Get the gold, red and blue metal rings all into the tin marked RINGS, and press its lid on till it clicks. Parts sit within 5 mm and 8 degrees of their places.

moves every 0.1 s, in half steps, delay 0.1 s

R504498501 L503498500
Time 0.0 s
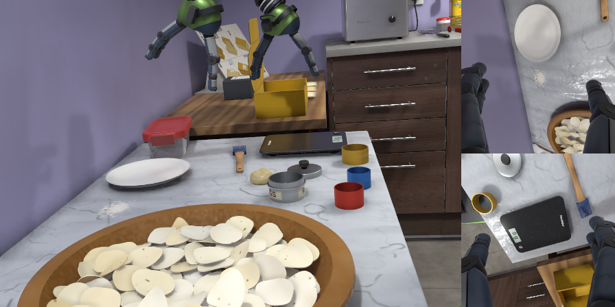C516 R530537544500600500408500540126t500425646i512574647m488574647e596454546 L475525506456588519580548465126t500575645i512426647m488426647e564462466

B502505505
B506516519
B512531536
B516544551
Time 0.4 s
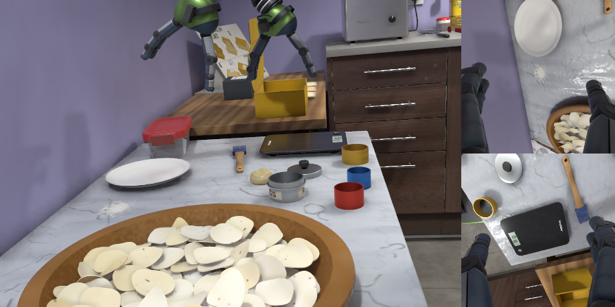C516 R526537538500600499407500537126t500425646i512574647m488574647e593454543 L472524498455588517581548467126t500575645i512426647m488426647e563462462

B518552558
B518552558
B515544550
R512494507 B511530536
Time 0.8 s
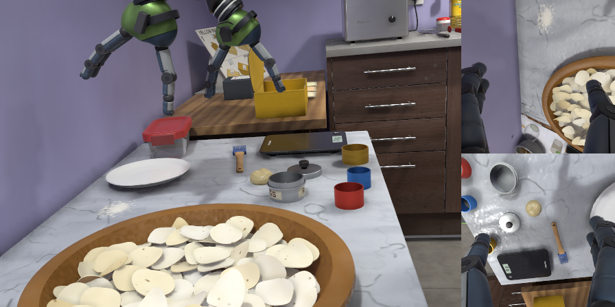C516 R502538496501600501402501522126t500425646i512574647m488574647e570454516 L455526448454588511586547481126t500575645i512426647m488426647e553462432

B505514518
hold
hold
hold
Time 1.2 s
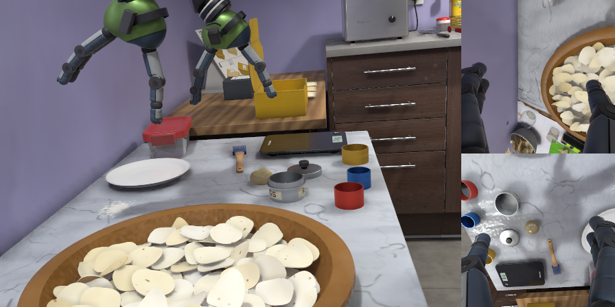C516 R500537486500600500402500517126t500425646i512574647m488574647e564456504 L455524435453588509586548485126t500575645i512426647m488426647e552463419

hold
hold
hold
L504496498
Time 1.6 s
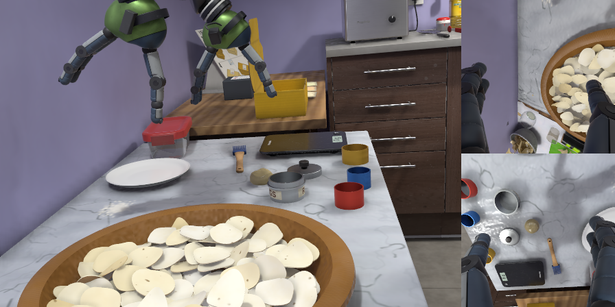C516 R499537486501600500401500517126t500425646i512574647m488574647e563454504 L454525435453588508587547485126t500575645i512426647m488426647e551462419

hold
hold
hold
hold
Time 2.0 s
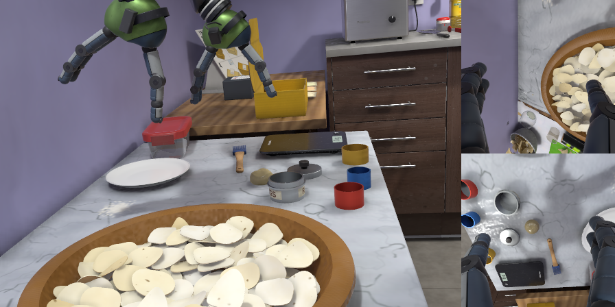C516 R499537486500600500402500517126t500425646i512574647m488574647e563454504 L455525436453588508587548485126t500575645i512426647m488426647e551462419

hold
R508512506501492506500t500503500i500497500m500497500
R518532516502480511500t500512500i500489500m500489500
R536566535501458518500i500488500m500488500
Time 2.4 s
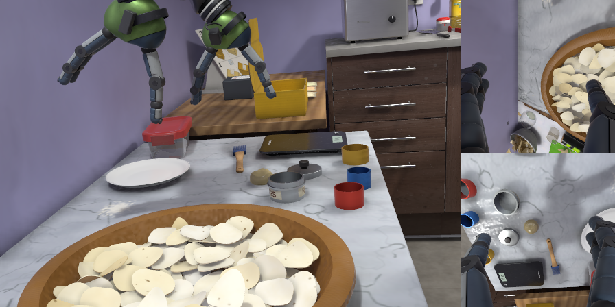C516 R499538486499600500401499515126t500427646i512572647m488572647e563455504 L455525435453588508587548485126t500575645i512426647m488426647e551462419

R553590553502436527500t500511499i500489499m500489499
R571598566504420528500t500505500i500498500m500498500
R586590572507414528500t500510501i500493501m500493501
R605572574510416517500t500503500i500497500m500497500
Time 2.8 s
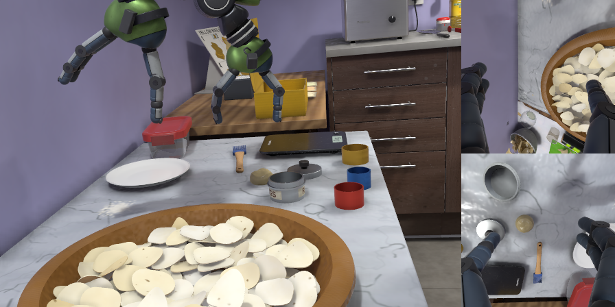C516 R507552494486599499403486481103t500440646i512560647m488560647e577468506 L455525435453588508587548485126t500575645i512426647m488426647e551462419

R623560576511420506500t500503500
R637550574511428496500t500502500i500499500m500499500
R646544572511436488500t500518500i500488501m500488501
R650540570512440484500t500500499i500499500m500499500
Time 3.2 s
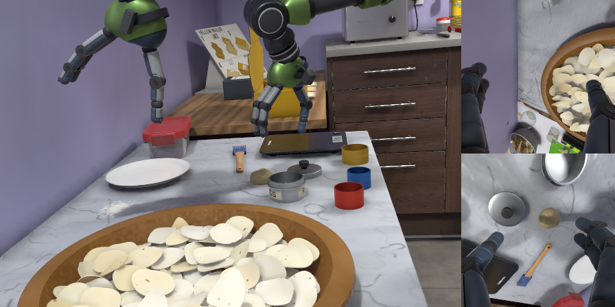C516 R526562506483599496421484441094t500445646i512556647m488556647e601481511 L455525435453588508587548485126t500575645i512426647m488426647e551462419

R651538569510442483500
R651536569510442483500
R647534568509446482500t500496500
R622526554508456486500
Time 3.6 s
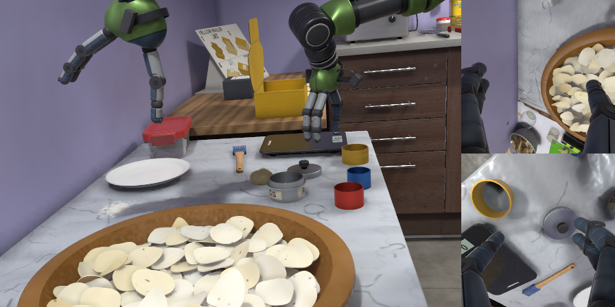C516 R550568517494600498444494418092t500445645i512555647m488555647e623486515 L455525435453588508587548485126t500575645i512426647m488426647e551462419

R588518539506468489500
R549508522504480495500
R523504510
hold
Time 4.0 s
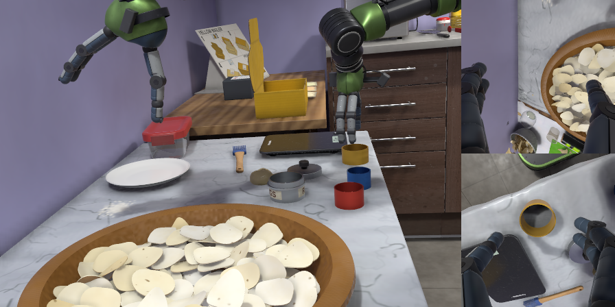C516 R564571524500600500459500409094t500444646i512555647m488555647e638487517 L455525436453588508587548485126t500575645i512426647m488426647e551462419

hold
hold
hold
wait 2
R503498500
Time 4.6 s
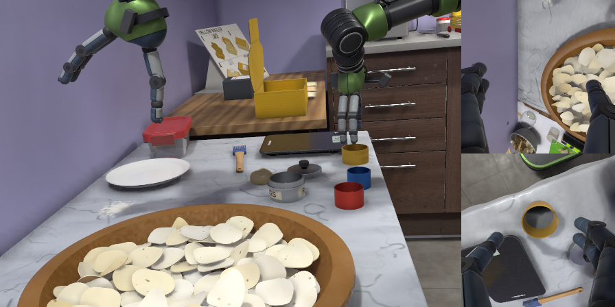C516 R565571524500600500460500408094t500444646i512555647m488555647e639487517 L455525436453588508587548485126t500575645i512426647m488426647e551462419

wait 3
R504514498t500504500i500497500m500497500
R505528496t500512500i500489500m500489500
R504544495
R502546497t500512500i500489500m500489500
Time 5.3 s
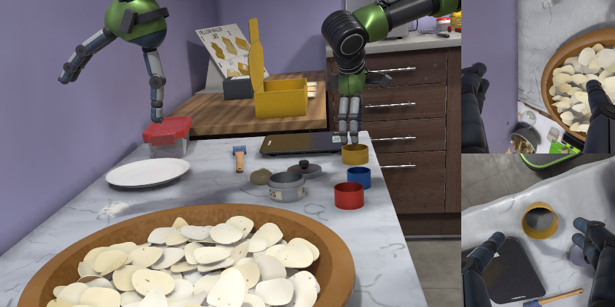C516 R565573524500600500460500408086t500448646i512552647m488552647e639487517 L455525436453588508587548485126t500575645i512426647m488426647e551462419

R502540497t500512500i500489500m500489500
R503528500t500511500i500489500m500489500
Rt500502500i500498500m500498500
R503506500t500506499i500495499m500495499
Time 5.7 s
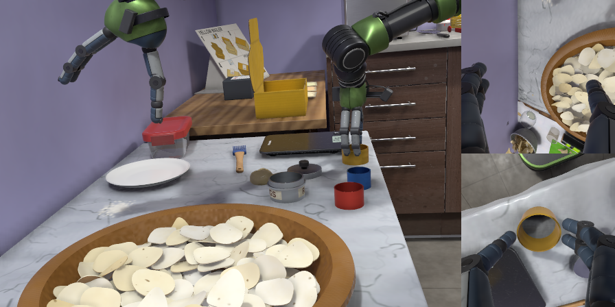C516 R565580523500600500460500408057t500463646i512538647m488538647e636487517 L455525436453588508587548485126t500575645i512426647m488426647e551462419

Rt500509498i500493499m500493499
Rt500511498i500492499m500492499
Rt500510498i500492499m500491499
Ri500492499
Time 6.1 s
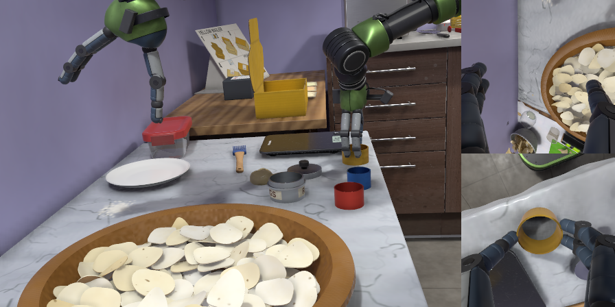C516 R565581523500600500460500408053t500466645i512536647m488536647e635487517 L455525436453588508587548485126t500575645i512426647m488426647e551462419

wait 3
R502478501
R501452498
R490416490500496500500
R476390475500490500500
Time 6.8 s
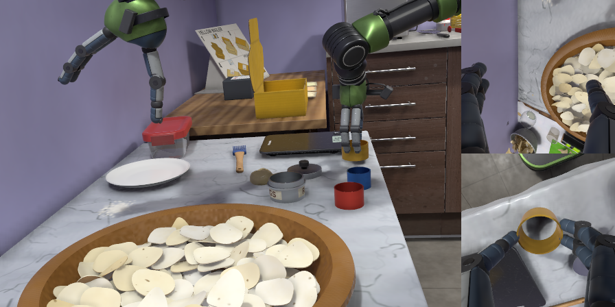C516 R565577523500600500460500408053t500466645i512536647m488536647e637487517 L455525436453588508587548485126t500575645i512426647m488426647e551462419

R445390443500478500500
R419408411500466500500
R393440386500454500500
R380468374500448500500
